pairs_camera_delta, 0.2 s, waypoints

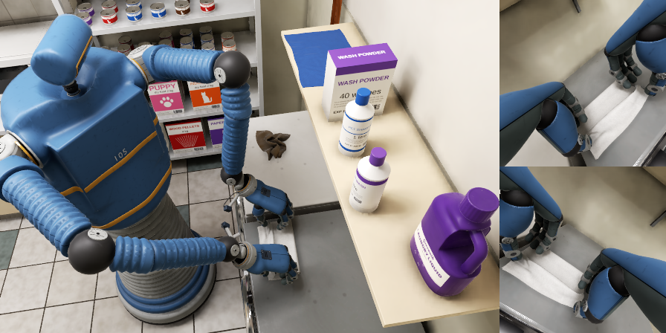R 90 393 1428, 9 63 77, 99 -16 2, 36, tips 27 44 198, 37 106 200, 7 106 199, -22 107 194. L 93 233 1558, 8 64 77, -99 -6 15, 36, tips 26 -44 198, 37 -106 199, 7 -106 199, -22 -107 194. Camera 2253, -5 -63 -77

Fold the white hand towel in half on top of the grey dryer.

R: position x=-7 y=-27 z=-35 rotation rx=+0.1 ry=-0.3 rz=+0.1 grip=-1 thumb thumb_x=+0 thumb_y=+0 thumb_z=+0 index index_x=+0 index_y=+0 index_z=+0 middle middle_x=+0 middle_y=+0 middle_z=+0 ring ring_x=+0 ring_y=+0 ring_z=+0 | L: position x=-6 y=-29 z=-34 rotation rx=+0.1 ry=+0.0 rz=+0.0 grip=-1 thumb thumb_x=+0 thumb_y=+0 thumb_z=+0 index index_x=+0 index_y=+0 index_z=+0 middle middle_x=+0 middle_y=+0 middle_z=+0 ring ring_x=+0 ring_y=+0 ring_z=+0
